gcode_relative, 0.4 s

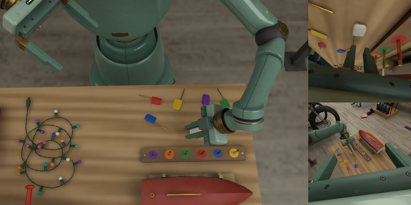R 433 -41 403, 50 73 -46, 86 -49 15, 110. L 531 224 39, 1 -62 -79, 100 2 0, 18. Camera 733 110 908, -33 1 -95, 2 100 0

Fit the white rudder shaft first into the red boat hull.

T2 G91 G1 X-6.4 Y-2.3 Z-5.7 A0.0 B0.0 C0.0 S15.9
